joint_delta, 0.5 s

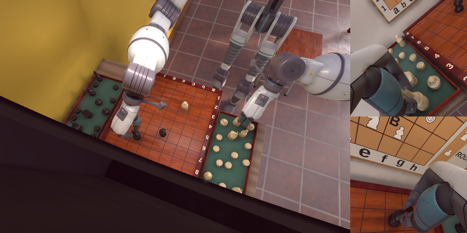R joints 47 25 -31 86 16 -77 40, 818 -229 109, 0 0 -100, 97 -23 0, 2, tips 21 42 154, 24 73 156, 9 55 83. L joints 44 49 -65 129 15 -83 72, 513 125 85, 0 0 -100, -100 -3 0, 5, tips 21 -39 153, 24 -74 155, 8 -54 92. Torso joints 554. Base. Camera 890 30 754, -31 -21 -93, -53 85 -1

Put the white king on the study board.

R511507509515512478492514t501490499i499511499m500501504 L500500500500500500500495t501494498i502509498m500500498 B500500500
